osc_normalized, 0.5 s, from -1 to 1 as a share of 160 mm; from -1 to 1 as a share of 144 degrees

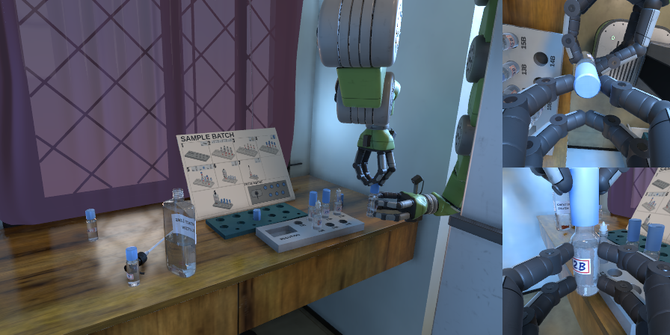R 295 -125 851, 34 94 0, 94 -34 0, 19, tips 19 -17 146, 18 17 146, -18 17 147, -18 -17 146. L 295 -98 932, -1 0 -100, -99 -14 1, 17, tips 19 17 147, 18 -16 146, -18 -6 143, -18 5 143. Base. Camera -347 646 1206, 85 -47 -25, -48 -88 1

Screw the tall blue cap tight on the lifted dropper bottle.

[0.000, 0.000, 0.000, 0.000, 0.000, 0.000, 0.77, 0.000, -0.137, 0.042, 0.000, 0.163, 0.056, 0.000, 0.174, 0.064, 0.000, -0.167, 0.058, 0.000, 0.000, 0.000, 0.000, 0.000, 0.000, 0.96, 0.000, 0.000, 0.000, 0.000, 0.000, 0.000, 0.000, 0.000, 0.000, 0.000, 0.000, 0.000, 0.000, 0.000, 0.000]
